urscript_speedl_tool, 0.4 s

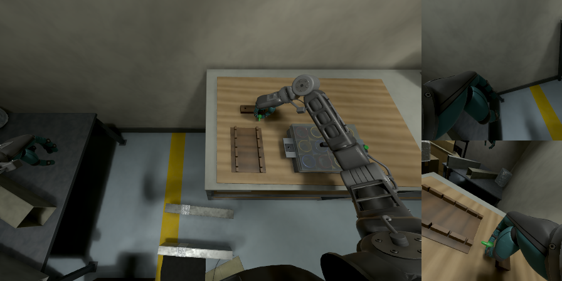R 229 628 402, 0 100 -1, -99 1 17, 4, tips 15 34 124, 16 60 125, 6 44 63, -10 42 56. L -525 497 164, 0 100 0, 33 0 -94, 27, tips 15 -26 124, 23 -68 125, 6 -68 125, -10 -40 66. Base. Camera 697, 0 91 40, 100 0 0

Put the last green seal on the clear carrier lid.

speedl(in_tool([0.051, -0.053, -0.022, 0.08, -0.53, 0.47]), a=5) # right
rq_move(255) # right
set_thumb([0.000, 0.000, 0.000]) # right
set_index([0.000, 0.000, 0.000]) # right
set_middle([0.000, 0.000, 0.000]) # right
set_ring([0.000, 0.000, 0.000]) # right
speedl(in_tool([0.000, 0.000, 0.000, 0.00, 0.00, 0.00]), a=5) # left
rq_move(182) # left
set_thumb([0.000, 0.000, 0.000]) # left
set_index([0.000, 0.000, 0.000]) # left
set_middle([0.000, 0.000, 0.000]) # left
set_ring([0.000, 0.000, 0.000]) # left
set_base([0.000, 0.000, 0.000])
